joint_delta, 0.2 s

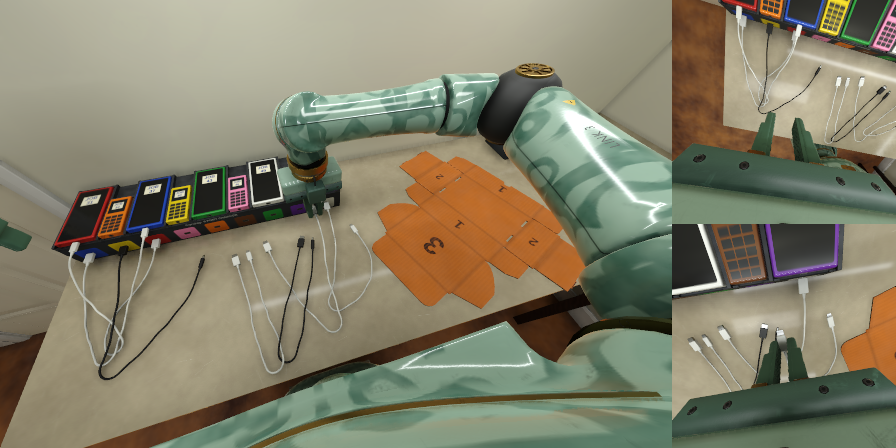R joints 99 22 -95 100 118 -102 105, 483 -59 868, 0 0 -100, 7 -100 0, 11. L joints 147 70 -118 120 149 -117 87, 411 330 1035, 1 0 -100, 0 -100 0, 25. Torso joints 245. Base. Camera 175 -20 1267, 54 -16 -83, -28 -96 0

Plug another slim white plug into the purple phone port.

R487549497504477511487495 L499500500499499500499500 B500500500
